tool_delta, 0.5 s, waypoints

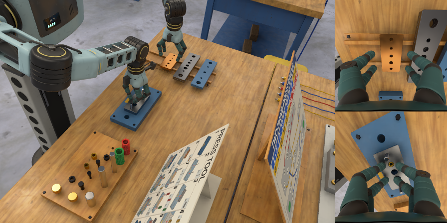R -67 749 739, 0 100 0, 69 0 -72, 19, tips 19 -19 131, 19 17 131, -19 13 131, -19 -13 131. L 69 740 1013, 0 100 0, 90 0 -43, 66, tips 19 41 131, 19 -41 132, -19 -41 131, -19 41 131. Camera 803, 5 74 67, 100 -7 0

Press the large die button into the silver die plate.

R499500494500500500502t500500500i500502500m500505501r500495500 L500500500500500500501t500500500i500500500m500500500r500500500
